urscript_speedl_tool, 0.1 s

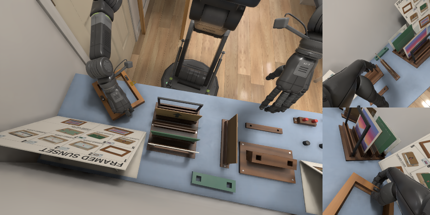R -151 661 242, 0 100 0, 52 0 -86, 13, tips 13 33 124, 24 61 125, 6 62 125, -10 43 56, -22 42 50. L 354 454 225, 0 100 0, 35 0 94, 96, tips 15 12 123, 21 -106 124, 4 -106 125, -13 -107 122, -28 -104 102. Base. Camera 1446, 1 94 35, 100 -1 0

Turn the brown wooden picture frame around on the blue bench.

speedl(in_tool([0.077, 0.005, -0.004, 0.00, -0.01, -0.80]), a=5) # right
rq_move(255) # right
set_thumb([0.000, 0.000, 0.000]) # right
set_index([0.000, 0.000, 0.000]) # right
set_middle([0.000, 0.000, 0.000]) # right
set_ring([0.000, 0.000, 0.000]) # right
set_little([0.000, 0.000, 0.000]) # right
speedl(in_tool([0.000, 0.000, 0.000, 0.00, 0.00, 0.00]), a=5) # left
rq_move(0) # left
set_thumb([0.000, 0.000, 0.000]) # left
set_index([0.000, 0.000, 0.000]) # left
set_middle([0.000, 0.000, 0.000]) # left
set_ring([0.000, 0.000, 0.000]) # left
set_little([0.000, 0.000, 0.000]) # left
set_base([0.000, 0.000, 0.00])
